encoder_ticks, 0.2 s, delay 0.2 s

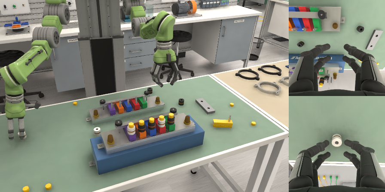R joints 15 11 44 34 20 -100 1, 572 -380 35, 5 -20 -98, 97 26 -1, 38, tips 19 -27 146, 18 27 147, -18 27 147, -18 -27 146. L joints 7 -21 73 62 50 -135 -37, 502 252 166, 14 2 -99, -18 98 0, 34, tips 19 25 147, 18 -25 147, -18 -25 146, -18 25 147. Torso joints 768. Base. Camera 1433 -18 680, -84 16 -52, 19 98 0
2223,2174,2547,2440,2280,906,2061,38,19,-27,146,18,27,147,-18,27,147,-18,-27,146,2130,1810,2879,2759,2617,512,1629,34,19,25,147,18,-25,147,-18,-25,146,-18,25,147,768,0,0,2048

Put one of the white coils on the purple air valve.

2222,2178,2533,2436,2271,925,2056,38,19,-27,146,18,27,147,-18,26,147,-18,-26,146,2130,1810,2879,2759,2617,512,1629,34,19,25,146,18,-25,147,-18,-25,147,-18,24,146,768,0,0,2048
